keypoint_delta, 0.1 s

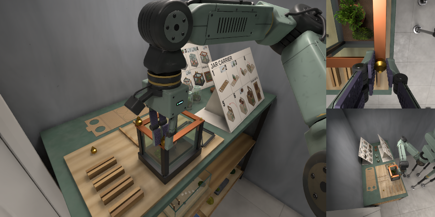R 0 267 286, -1 100 0, 67 1 -75, 17. Base. Camera 444, -1 53 85, 100 1 0

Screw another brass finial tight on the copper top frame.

R500503500494500510510500489 B500500500
